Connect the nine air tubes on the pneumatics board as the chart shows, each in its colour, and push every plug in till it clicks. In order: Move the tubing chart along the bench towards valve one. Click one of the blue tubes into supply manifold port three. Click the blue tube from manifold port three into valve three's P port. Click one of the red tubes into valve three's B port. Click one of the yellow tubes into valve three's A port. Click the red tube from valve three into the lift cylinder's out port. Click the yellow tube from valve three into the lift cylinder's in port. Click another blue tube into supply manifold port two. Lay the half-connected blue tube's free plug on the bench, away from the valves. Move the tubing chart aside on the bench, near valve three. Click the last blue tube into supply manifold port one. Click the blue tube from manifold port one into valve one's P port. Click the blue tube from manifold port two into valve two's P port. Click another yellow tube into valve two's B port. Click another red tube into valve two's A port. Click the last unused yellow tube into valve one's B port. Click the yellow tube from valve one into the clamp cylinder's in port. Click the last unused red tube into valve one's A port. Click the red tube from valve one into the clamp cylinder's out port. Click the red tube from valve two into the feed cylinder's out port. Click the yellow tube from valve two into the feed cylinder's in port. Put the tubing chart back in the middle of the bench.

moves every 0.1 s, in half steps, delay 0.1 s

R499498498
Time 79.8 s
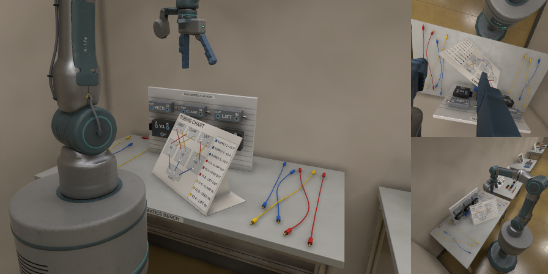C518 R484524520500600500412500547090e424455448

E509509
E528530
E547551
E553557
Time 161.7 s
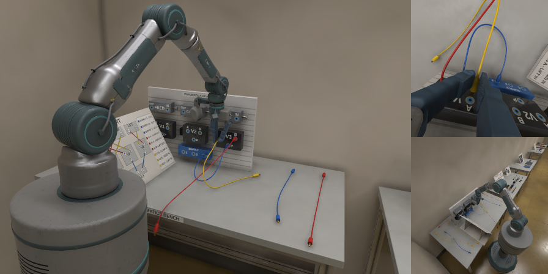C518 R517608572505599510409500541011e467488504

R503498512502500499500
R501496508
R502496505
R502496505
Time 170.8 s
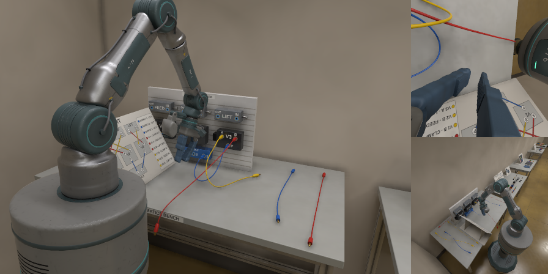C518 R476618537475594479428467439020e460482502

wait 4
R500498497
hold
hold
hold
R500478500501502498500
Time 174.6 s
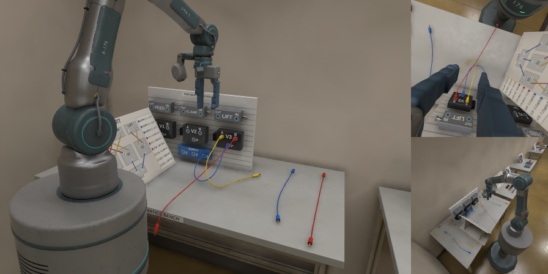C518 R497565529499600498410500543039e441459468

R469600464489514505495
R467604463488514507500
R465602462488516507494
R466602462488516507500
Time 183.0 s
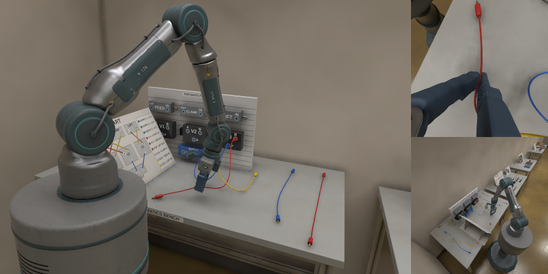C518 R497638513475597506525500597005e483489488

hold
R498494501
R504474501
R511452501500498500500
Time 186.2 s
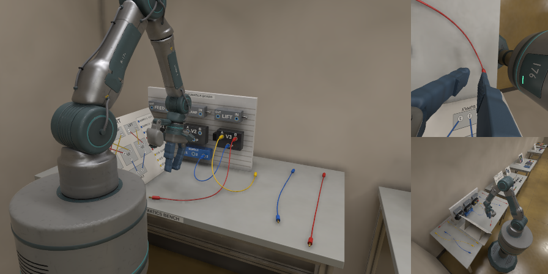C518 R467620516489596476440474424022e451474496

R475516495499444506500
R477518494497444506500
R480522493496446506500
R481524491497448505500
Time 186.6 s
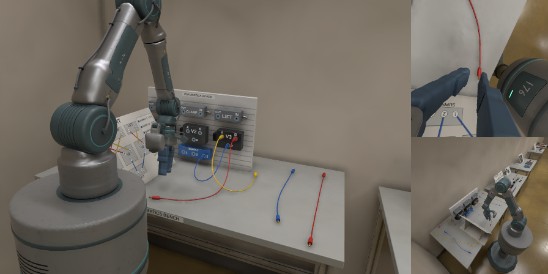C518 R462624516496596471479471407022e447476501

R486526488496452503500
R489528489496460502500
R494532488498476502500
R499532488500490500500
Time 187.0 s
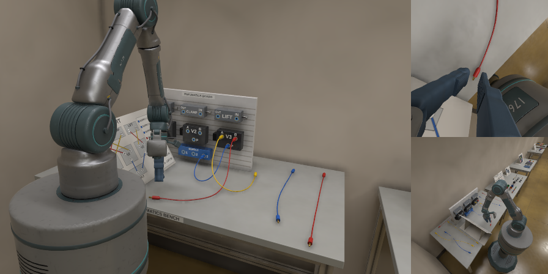C518 R459631514504595468511468406022e446481508

R501518492500496500500
R501504496
R500498498
hold
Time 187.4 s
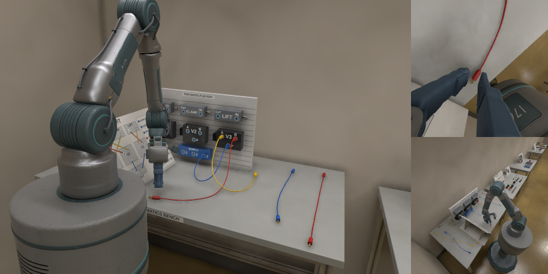C518 R459635512505594468514467407022e446483509

hold
R499504496500508500500
R499510492500518500500
R501514488500526500500
R501518486502528500500
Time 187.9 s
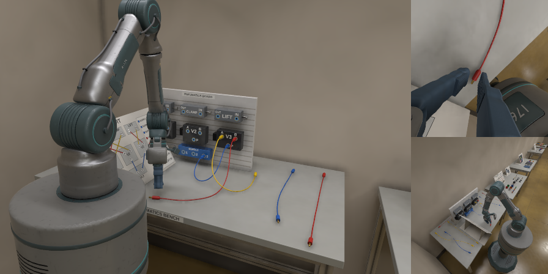C518 R459636512502594467505467406022e449484510

R500522484502526500500
R500526484500522500500
R499524486500514500500
R499520488
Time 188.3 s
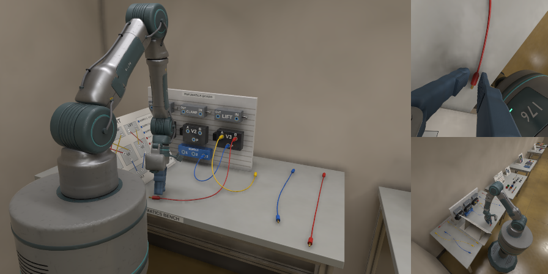C518 R459641509496595468489468406022e453488512

R497514490
R497510492
R499506496
R500504498
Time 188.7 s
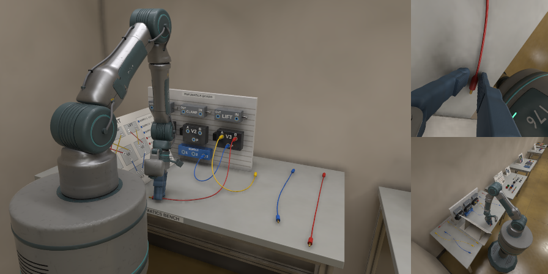C518 R459645507495595468487468406022e455491514

R500506500
hold
R500508498
R500508498498500500488
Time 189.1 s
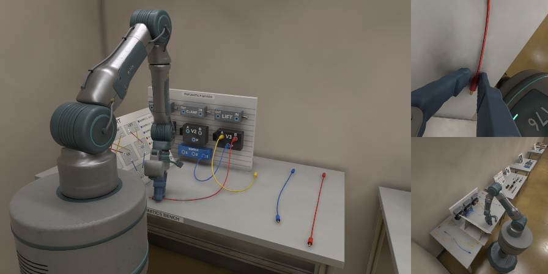C518 R459645507495595469487468406020e455491514

hold
hold
hold
hold
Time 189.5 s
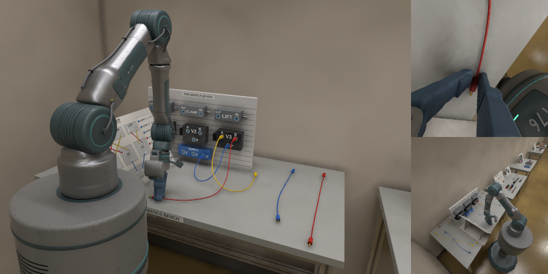C518 R459646508495595468487468406011e455492515

hold
R499502496500500498497
hold
hold
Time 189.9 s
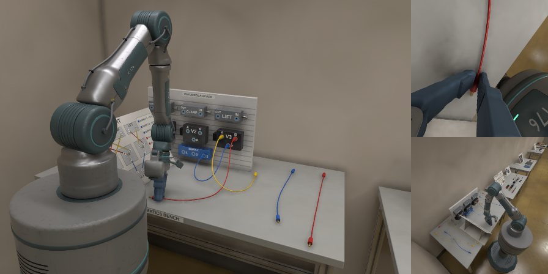C518 R459646508496595468487468406011e455492515

R499480496500500500500
R502454498500504500500
R507434507504514499500
R515428518506528499500
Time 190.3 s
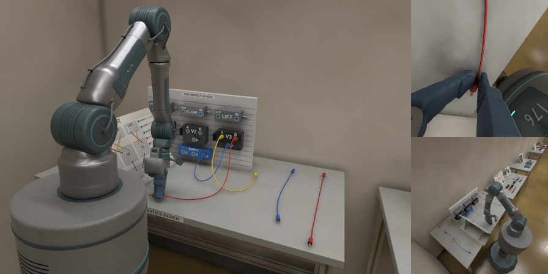C518 R459642508495595468486468406011e454488511

R524426530506538499500
R532424537506542499500
R536426543506544498500
R537430545505546498500
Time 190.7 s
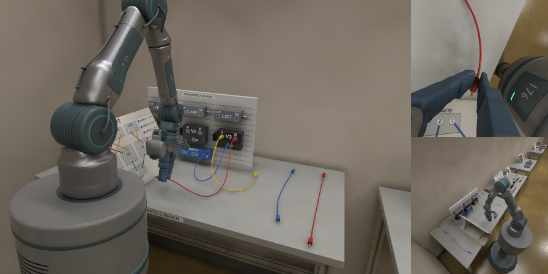C518 R465624515488596476458473413011e452474496

R539436547504548495500
R539438548506548494500
R540440550506548495500
R542442549506546494500
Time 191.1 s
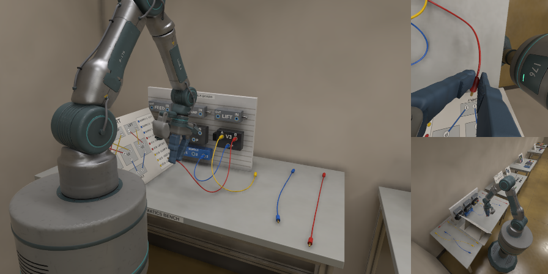C518 R474610525485598485429478433011e452470489

R544446551507546492500
R543448550504548491500
R544448551503548490500
R544448552504546491500
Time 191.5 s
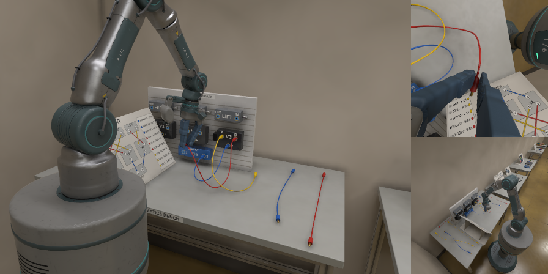C518 R484598537486599493409485462011e452469486

R544452554503546492500
R545454555502546492500
R549456559502546490500
R548460560501546490500
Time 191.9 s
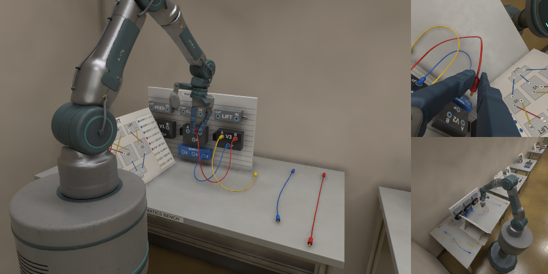C518 R494588549491600499400491496011e453470488

R549464561500546490500
R549472563501544490500
R542484561500538492500
R534498555498530494500
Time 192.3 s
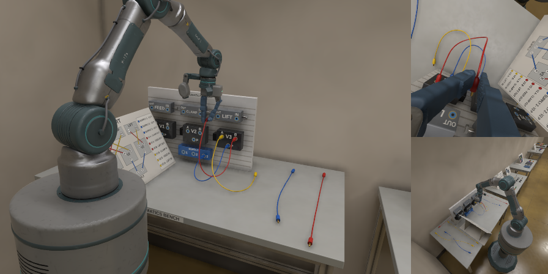C518 R505581563498600500405498530011e457476495

R524510544501518496500
R516516532501508497500
R507510516501502497500
hold
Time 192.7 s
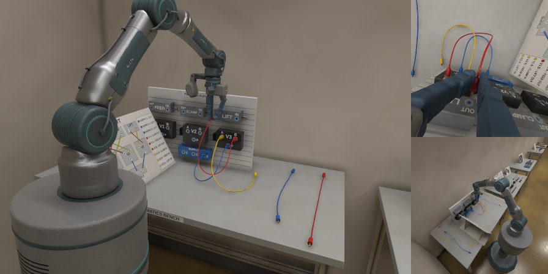C518 R510584572500600500409500542011e460482501

hold
hold
hold
hold
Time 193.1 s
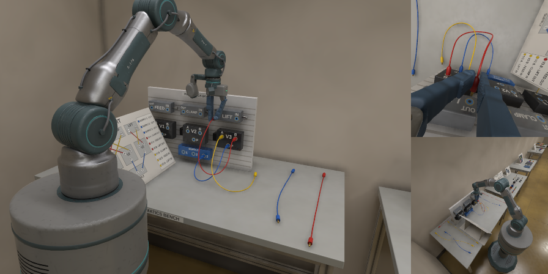C518 R510584572501600500409500541011e460481501

hold
R501498506
R503496512500498500500
R506498513
R504498509
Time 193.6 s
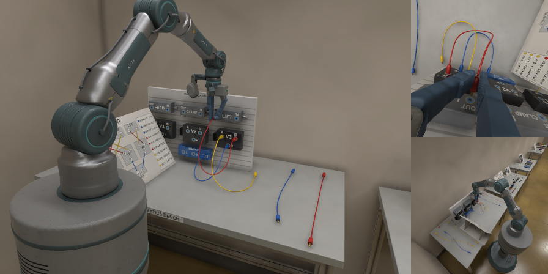C518 R511584574500600500409500541011e461483502

R503498507
R501496506
R500496504
R500496504
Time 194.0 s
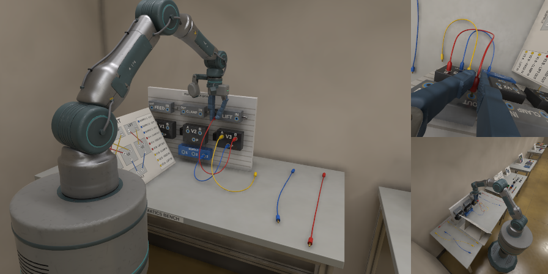C518 R512584576500600500409500541011e461484503

hold
hold
hold
R501498502
R502498504
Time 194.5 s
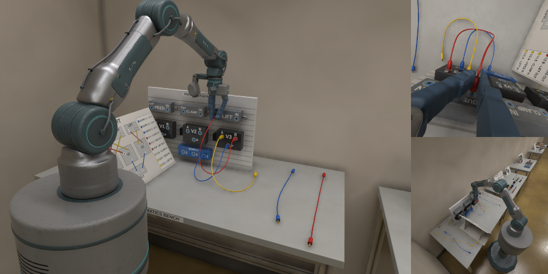C518 R512584576500600500409500541011e462485504

R502498505
R503498507
R503498507
hold
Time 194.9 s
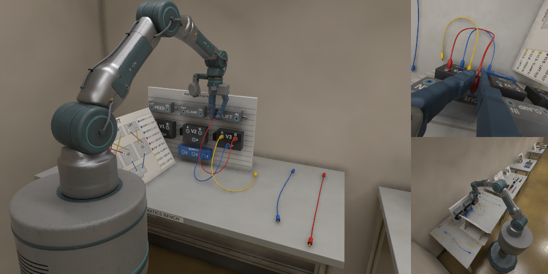C518 R513583577500600500409500541011e462486505

hold
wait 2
R499498498500500500500
hold
hold
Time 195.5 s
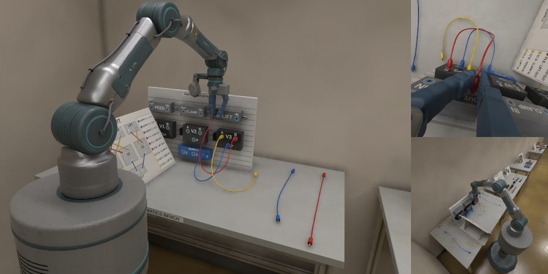C518 R513583577500600499409500541011e462486505

hold
R498496496
hold
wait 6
R498496496500500500507
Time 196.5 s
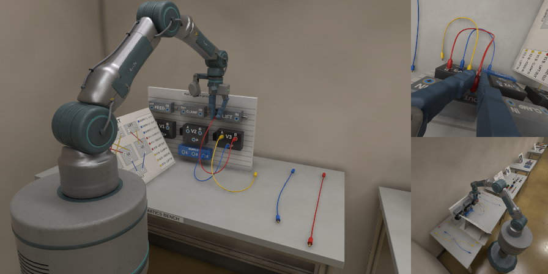C518 R513583577500600499409500540011e462486504

hold
hold
hold
R498500501502500499500
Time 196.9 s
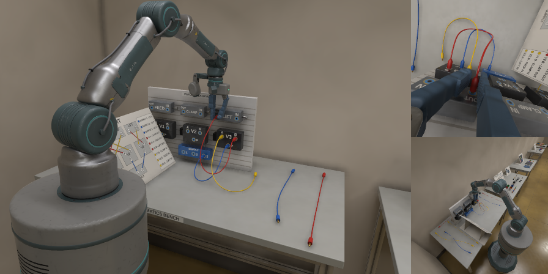C518 R513583577500600499409500540018e462486504

R498506501507500497500
R496514502515502493500
R496512500515502493500
R498508495513500494500
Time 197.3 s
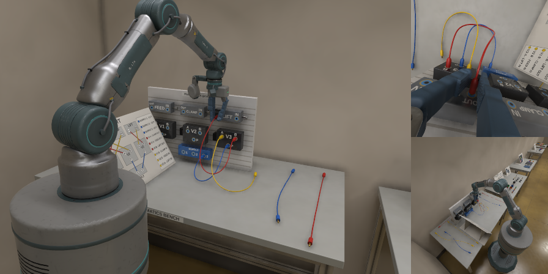C518 R513586578503600507409500541018e461483502

R498504496507500497500
R499500498
hold
hold
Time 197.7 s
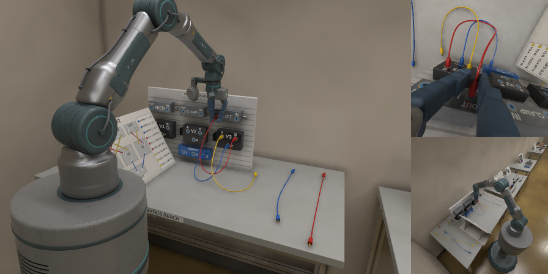C518 R513587578505599510409500541018e460482501

R497496497502500499482
hold
hold
hold
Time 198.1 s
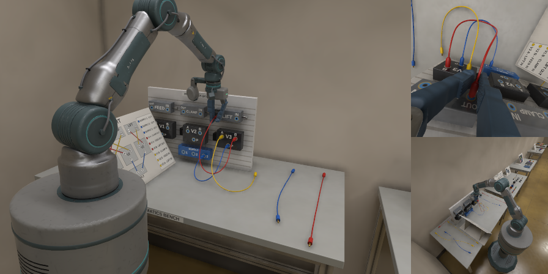C518 R513587577505599511409500541011e460481500

R497498499498500501500
R499494498491500504500
R499492498484500508500
R502494504487500506500
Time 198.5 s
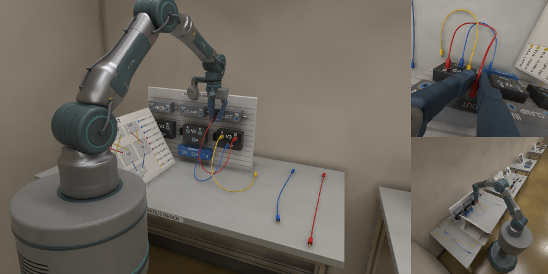C518 R513586577502600506409500541011e461482502

R504496509
R506496513
R508496516
R509496520
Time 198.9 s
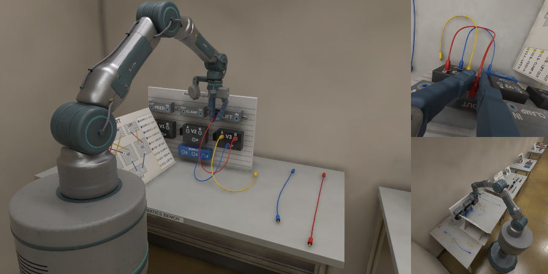C518 R513586577500600502409499542011e463486505

R509494520
R507494515
R508492516
hold
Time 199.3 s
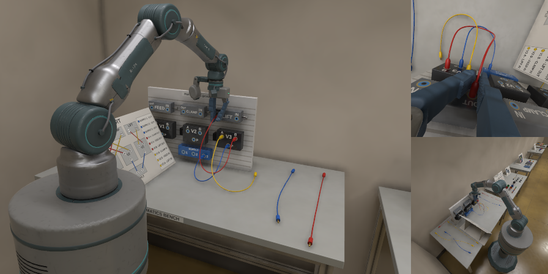C518 R513587579500600501409499542011e463488506

hold
R504490509
R502490504
hold
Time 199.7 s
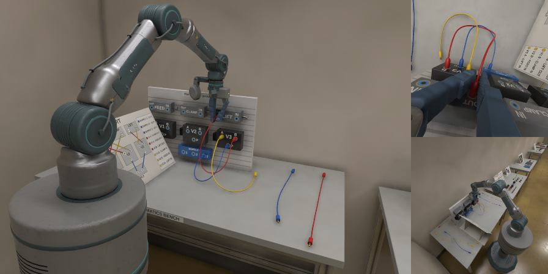C518 R513587579500600501409499542010e463488506

hold
R499490498
R498490496
R497488495
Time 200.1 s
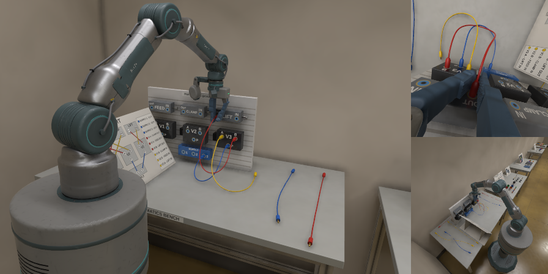C518 R513587579500600502409500541010e463487505

R497488495499500498510
hold
R497490497502500499500
hold
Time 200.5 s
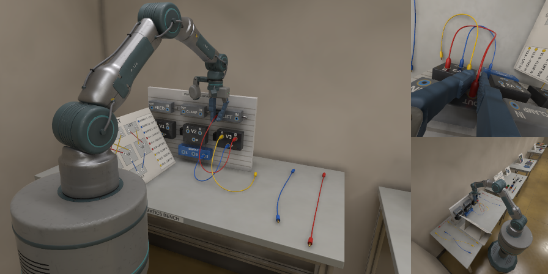C518 R513586579501600502409500541020e462486505

R498494496
R497476497
R497450493
R505430478503498501500
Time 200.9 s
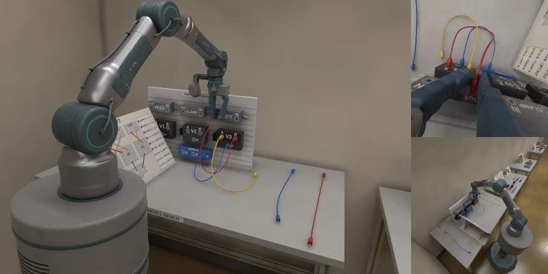C518 R513581578501600502409500541020e461484503

R523426459507496501500
R551454437514494502500
R571494423519492505500
R583526423522490506500
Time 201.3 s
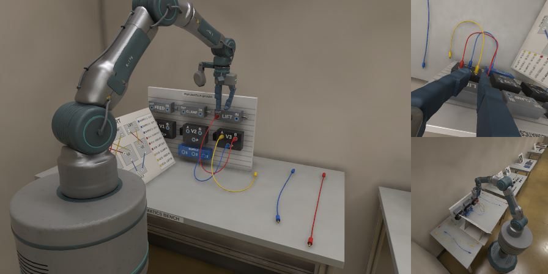C518 R523572565499599512407494537020e463477491

R584546431524490505500
R581562443524490506500
R579572454524490506500
R575582465522492507500
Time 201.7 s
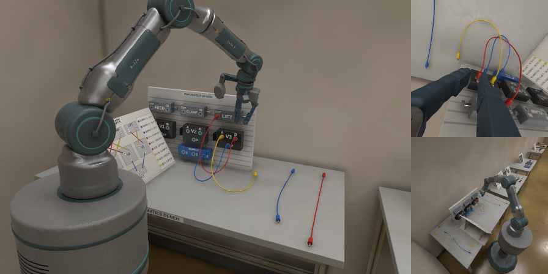C518 R541585553491595529405483527020e477482485

R569590474522492507500
R562596490522492508500
R556602503519494506500
R547606521516496505500
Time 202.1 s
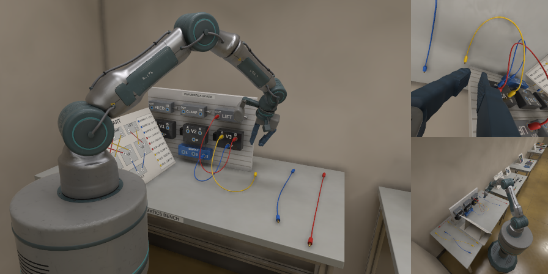C518 R555603550484590541405474519020e491495484

R537606532514496506500
R527596538512498505500
R517582541509498503500
R503560537
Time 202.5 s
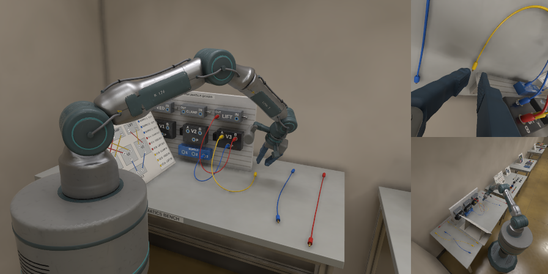C518 R564628558477584550406467513020e506524488

R492542528
R490518516
hold
hold
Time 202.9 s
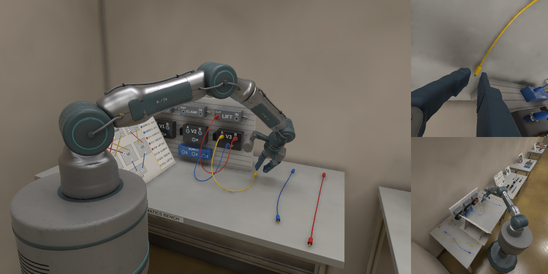C518 R563634562478584550406467513020e507529491

hold
R498498501
hold
hold
hold
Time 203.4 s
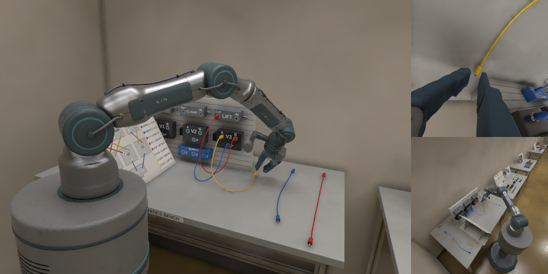C518 R563634562478584550406468513020e507529491

hold
hold
R496496499
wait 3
R493504504500500506500
R490514509495498512500
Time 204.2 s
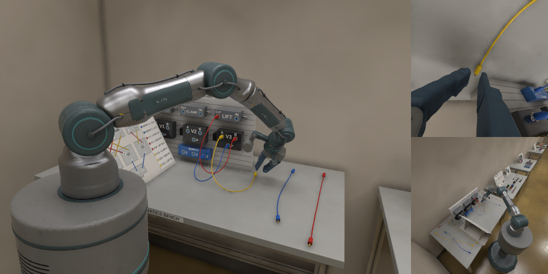C518 R563634562477584550406467513020e507530491

R488526515494496515500
R487526517494496515500
R484524516
R486516513
